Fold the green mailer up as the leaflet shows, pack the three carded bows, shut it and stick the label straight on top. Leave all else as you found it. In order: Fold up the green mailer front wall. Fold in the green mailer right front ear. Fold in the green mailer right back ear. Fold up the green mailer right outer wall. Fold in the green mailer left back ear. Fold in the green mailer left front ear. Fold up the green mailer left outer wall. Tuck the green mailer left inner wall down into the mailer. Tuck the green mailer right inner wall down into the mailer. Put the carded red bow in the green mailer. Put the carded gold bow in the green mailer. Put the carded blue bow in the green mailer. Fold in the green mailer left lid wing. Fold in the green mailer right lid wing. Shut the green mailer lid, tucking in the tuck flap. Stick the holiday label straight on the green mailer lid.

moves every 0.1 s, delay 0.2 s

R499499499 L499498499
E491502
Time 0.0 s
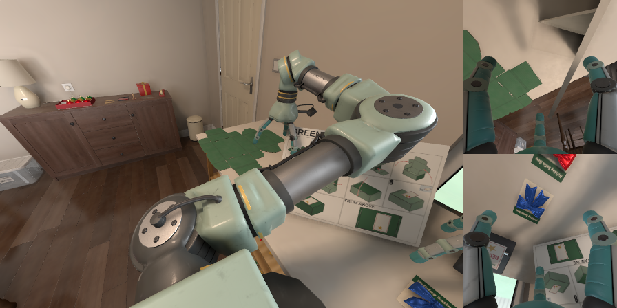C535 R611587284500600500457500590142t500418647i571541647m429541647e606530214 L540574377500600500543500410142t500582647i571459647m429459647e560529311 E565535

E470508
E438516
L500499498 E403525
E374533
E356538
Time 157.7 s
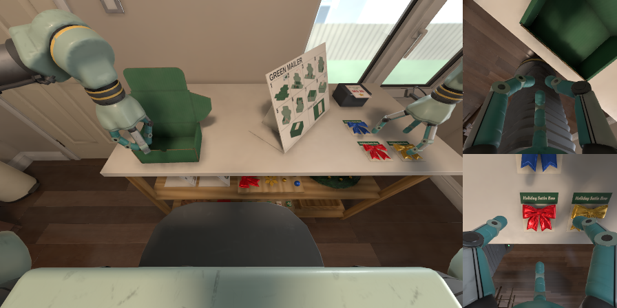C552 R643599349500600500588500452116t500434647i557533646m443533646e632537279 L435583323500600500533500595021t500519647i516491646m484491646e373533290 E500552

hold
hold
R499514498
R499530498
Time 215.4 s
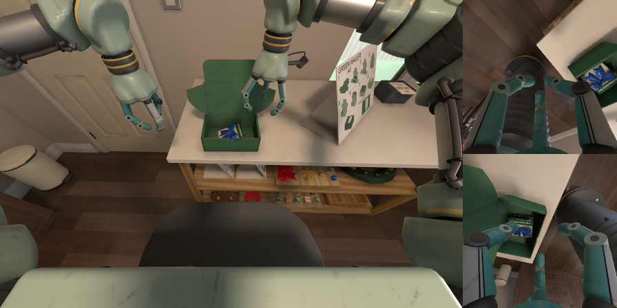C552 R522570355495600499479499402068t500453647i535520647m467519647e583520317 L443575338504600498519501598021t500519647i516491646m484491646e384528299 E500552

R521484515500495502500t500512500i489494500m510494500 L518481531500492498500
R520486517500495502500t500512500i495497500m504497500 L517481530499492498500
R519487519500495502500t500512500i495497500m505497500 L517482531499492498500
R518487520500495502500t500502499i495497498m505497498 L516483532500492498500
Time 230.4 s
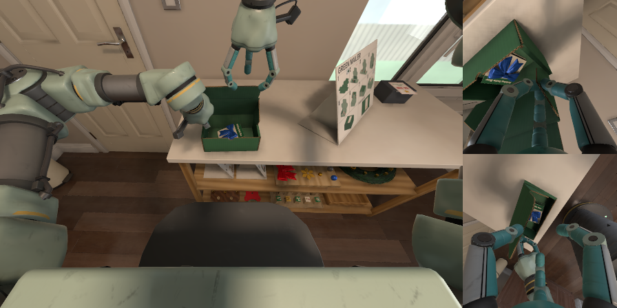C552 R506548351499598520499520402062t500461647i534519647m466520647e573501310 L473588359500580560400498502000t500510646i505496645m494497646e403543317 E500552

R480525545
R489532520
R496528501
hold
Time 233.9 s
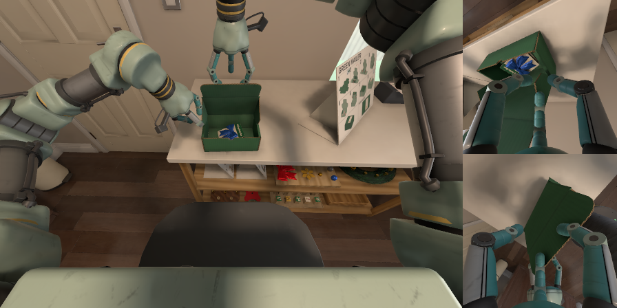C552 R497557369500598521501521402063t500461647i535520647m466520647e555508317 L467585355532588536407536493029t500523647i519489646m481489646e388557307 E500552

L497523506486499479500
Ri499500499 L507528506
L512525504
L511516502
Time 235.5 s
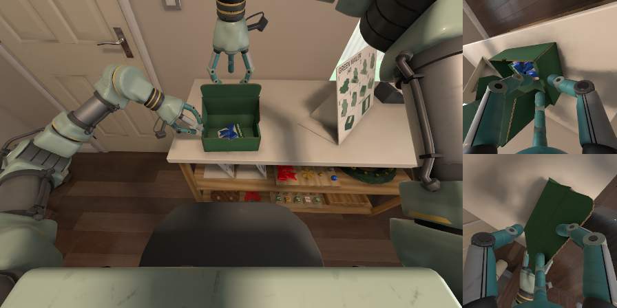C552 R497557369500598521501521402062t500461647i534519646m466520647e555508317 L466597358561578517425563479029t500523647i519489646m481489646e385575301 E500552

hold
R502499499500499500500i501501501 L504504500
R502499500500498500500 L506510501
L506516501
R502500498i500501500 L504517501
R501504490503499500500 L503512501
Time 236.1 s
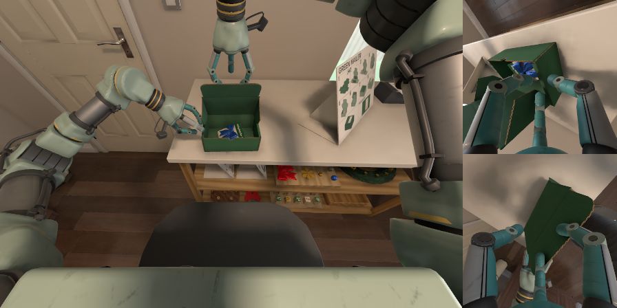C552 R497557369500598521502521402063t500461647i534520647m466520647e555508317 L467598358561578517425563479029t500523647i519489646m481489646e385576301 E500552

R501508480505499501500 L502506500
R501513473508500501500
R502516469509500501500i499500499 Lm497502501
R502519469510500501500
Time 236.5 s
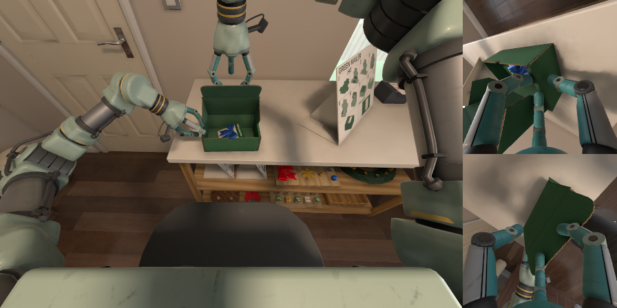C552 R497558367500597523503523403063t500461647i535520647m466520647e558508317 L468602359561577518425564480029t500523647i520488646m482487646e386578300 E500552

R502521469510500501500 Lm497502502
R502525472512500500500 Lm496503502
R501528475513500500500
R501531482514500500500i500502501 L502504499
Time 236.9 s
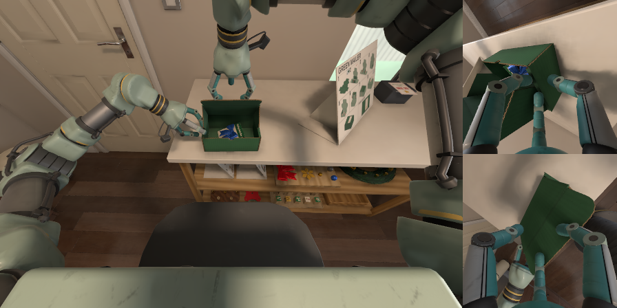C552 R497564358499594533503533406062t500461647i534519646m466519646e565509317 L467602359561577518426564480029t500523647i520488646m482487645e385579301 E500552

R501535488514500500500 Lm495504502
R501536498512500500500m500503501
R501536506 L502504499498501500500
R501532515499500500500i500504501m500503501 L501504500496506500500i500500501m495505503
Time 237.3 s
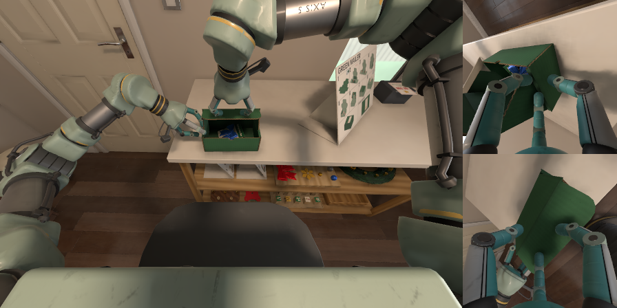C552 R497573352499588547503547412061t500461647i534518646m466518646e568512318 L467602359561577518426564480029t500523647i520489646m482487646e385579301 E500552

R501528521491500500500 L500504501494511500500m494505503
R501522524484500500500 L499503502493516500500
R501517523480500500500i501503501 L499504502492518499500m494506502
R501510517484500500500i501501500 L499504502492518499500i498502499m493506502
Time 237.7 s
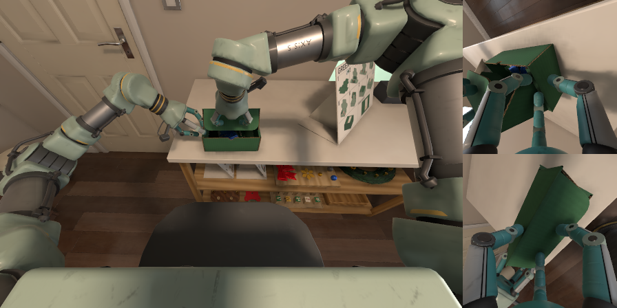C551 R497583355499587550503550413061t500461647i533520647m467520647e567518321 L467602360562577514425564483030t500523647i521488647m482487647e386578302 E500552

R501506509491500500500m499499500 L499504502492517499500i498503498
R501507501501500500500i501499500 L501504500494513500500m492506502
R502511495509500500500i501498500m498498500 L502504499
R502516491515500500500i501497500m498497500 Li500499500
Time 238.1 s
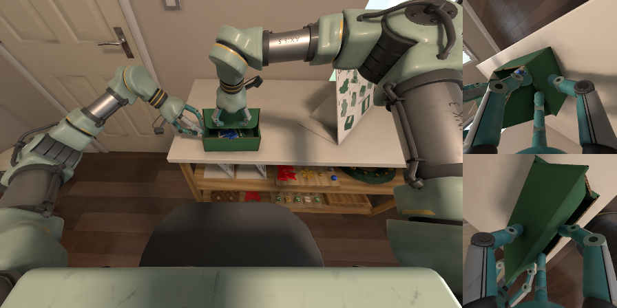C552 R497587360499594534503534406064t500461647i534523647m467522647e565523323 L466602360565576497424564492029t500523647i520489647m482488647e390574306 E500552

R502519490518500500500
R502520491518500500500i501496500m499497500 Lm493505501
R502518493516500501500m499497500 Lm493505501
R502511494505500500500t500503499
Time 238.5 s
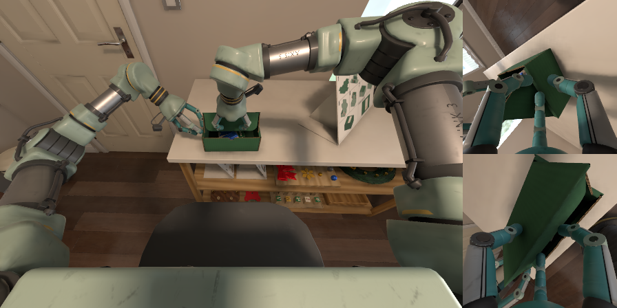C552 R497591358499589545503545411065t500459647i534522647m466521647e566524323 L466601360565576491424565496029t500523647i519489646m480489647e391573308 E500552

R502503494492501500500t500504499i497496499m503497499
R502497494482501499500t500508499i492494498m508495498
R502495494477500500500
R501496494475500500500
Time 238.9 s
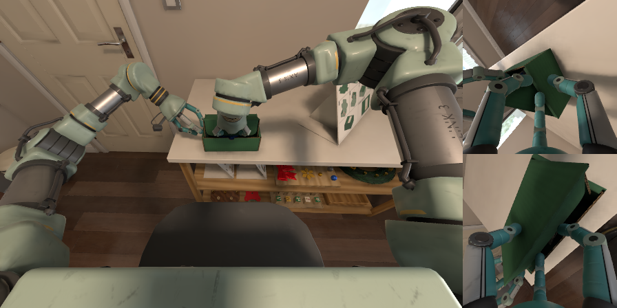C552 R497595356498584554503554416065t500458647i534521647m465520647e566525324 L466601360565576491424565496029t500523647i519489646m480489646e392573308 E500552

R501499494475500500500
R501504494476500500500
R500510493478500500500t500508499i497498500m503498500
R501516493484500500500t500499500i507504502m493504502 Lm492505502
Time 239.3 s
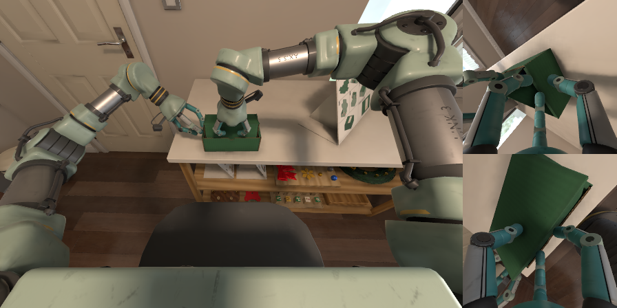C552 R497594354499595531503531405053t500461647i527516645m472516645e566526324 L466601360565576491424565496029t500523647i519489646m480489646e391573307 E500552

R501519494489500500500t500499500m493504502
R501515496t500497500i507504501
R501509498
Lm492505503
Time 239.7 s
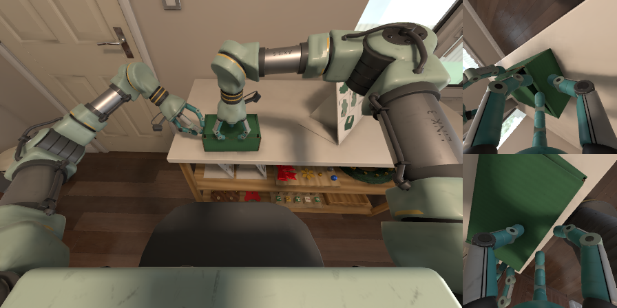C552 R497598351500599511503511401057t500461647i531518647m469518647e565530325 L466601360565576491424565496029t500523647i519489646m480489646e391573307 E500552

hold
Rt500501500
hold
hold
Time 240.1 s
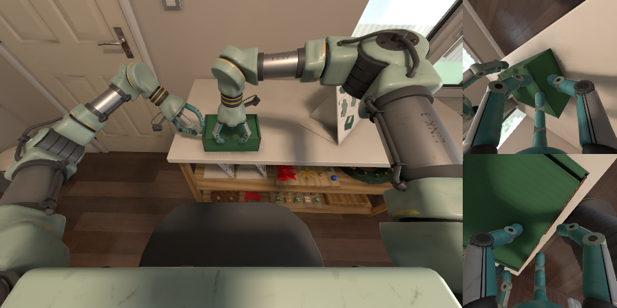C552 R497601351500600509503509400062t500460647i534519647m467519647e565532326 L466601360565576491424565496029t500523647i519489646m480489647e391573308 E500552

R501495500t500508500i492496500m508496500 L500500499t500503499i504498500m489503502
R501490500t500512500i489494500m511494500 L497495498m488502502
R501485499t500512500i489494500m511494500 L494489499t500503500m487502502
R501480499t500511500i495497500m505497500 L492485498500501501500m489501501
R501472498t500505500i495497500m505497500 L491484494502506501500m500498499
R503462498t500501500i498499500m502499500 L490486489505513502500m507497498
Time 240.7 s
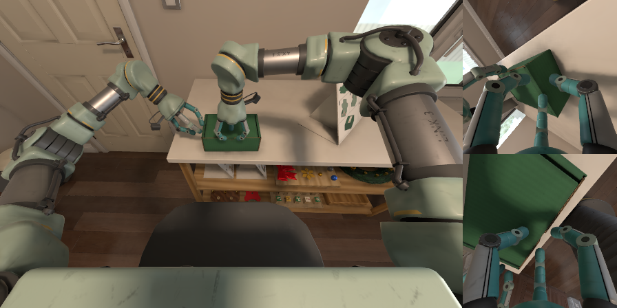C552 R497598350500600509503509400039t500472647i524514647m477514647e564530325 L464600359564576490423564495040t500526646i523487646m470491649e391572307 E500552

R513454493500498500500t500505498i491495497m509495497 L488488484509522504500m508497498
R527451488499495500500t500501500i499499500m501499500 L486489480512528506500
R546463480498493500500t500505498i494496497m506496497 L485489478514532507500
R561480474498491500500t500499501i502501501m497501501 L484489476514535507500
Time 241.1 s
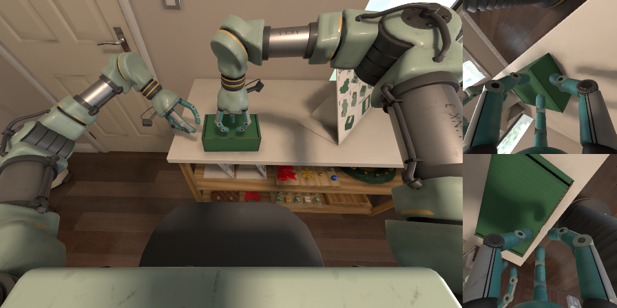C552 R499587350500600509504509400027t500477646i518511646m482510646e566524323 L461596356560578486422562511038t500527647i523487646m475487647e389568307 E500552

R571495470497489499500 L484488475514536507500
R575502468497488499500 L483488475514536507500
R576504468497488499500 L482488474514536508500
R575505467497488499500 L482489474514536508500
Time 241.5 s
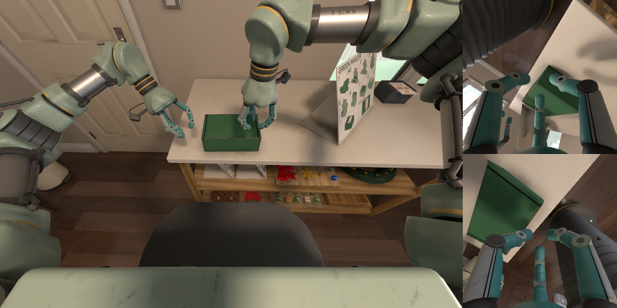C552 R518580342499600507514507401028t500477646i519511646m481510646e582518317 L455593349547586478429551549037t500527647i523487646m476487646e387560306 E500552

R575505467496489499500 L482489474515536508500
R573505468496489499500 L483489474514536507500
R567504471497490499500 L483489474514536507500
R556504475497491499500 L483489474514536507500
